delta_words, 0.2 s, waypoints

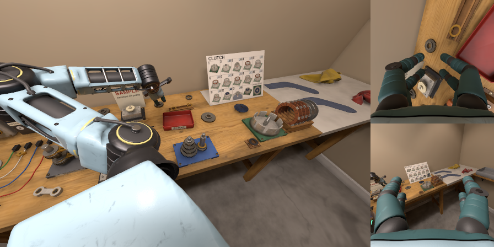R 417 46 -225, 20 7 98, 97 9 -20, 112, tips 19 -66 131, 19 66 131, -19 66 131, -19 -66 131. L -150 371 559, -9 77 63, 52 57 -63, 29, tips 18 22 131, 19 -23 131, -19 -23 131, -19 23 131. Base. Head 59 46. Camera 1395, 0 72 70, 100 0 0

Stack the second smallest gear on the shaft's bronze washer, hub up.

R right 0 L left 18 down 17 away 18 tipaway 5 ccw 1 open 1i500500500m500500500r500500500 B500500500
